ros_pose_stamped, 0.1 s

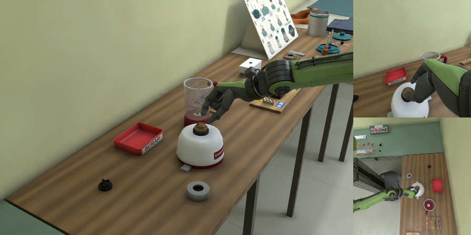R 432 -354 132, 52 38 -76, 63 -78 4, 14, tips 15 26 124, 15 68 125, 6 44 74, -10 40 66. Base. Camera 219 592 656, 27 -83 -48, -95 -30 0
pose: {position: {x: 0.4321, y: -0.3535, z: 0.1322}, orientation: {x: -0.882, y: -0.321, z: -0.331, w: 0.098}}
gripper: {position: 0.0142}
thumb: {thumb_x: 0.0151, thumb_y: 0.0263, thumb_z: 0.1244}
index: {index_x: 0.0149, index_y: 0.0675, index_z: 0.1251}
middle: {middle_x: 0.0064, middle_y: 0.0436, middle_z: 0.0745}
ring: {ring_x: -0.0098, ring_y: 0.0405, ring_z: 0.0658}
base: {forward: 0.0000, left: 0.0000, turn_left: 0.000}

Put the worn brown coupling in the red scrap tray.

pose: {position: {x: 0.4413, y: -0.3468, z: 0.1178}, orientation: {x: -0.885, y: -0.316, z: -0.329, w: 0.094}}
gripper: {position: 0.0145}
thumb: {thumb_x: 0.0152, thumb_y: 0.0261, thumb_z: 0.1245}
index: {index_x: 0.0152, index_y: 0.0675, index_z: 0.1253}
middle: {middle_x: 0.0064, middle_y: 0.0435, middle_z: 0.0746}
ring: {ring_x: -0.0099, ring_y: 0.0406, ring_z: 0.0650}
